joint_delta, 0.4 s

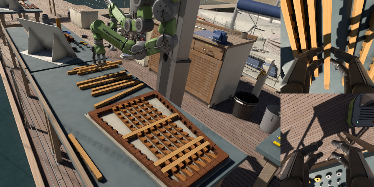R joints 72 -12 76 47 124 143 -38, 215 -608 85, 0 0 -100, 0 100 0, 23, tips 18 -19 146, 18 19 146, -18 19 146, -18 -19 146. L joints -39 -12 62 63 120 148 89, 402 -65 63, 0 0 -100, -34 94 0, 11, tips 19 13 146, 18 -14 145, -18 -14 145, -18 14 146. Torso joints 736. Base. Camera 523 1213 633, -27 -81 -52, -96 28 7

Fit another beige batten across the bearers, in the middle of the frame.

R500499501501500500500499t500500501i500500500m500500500r500500500 L536474523504495506459489t500476487i500537478m500536478r500464477 B500500500
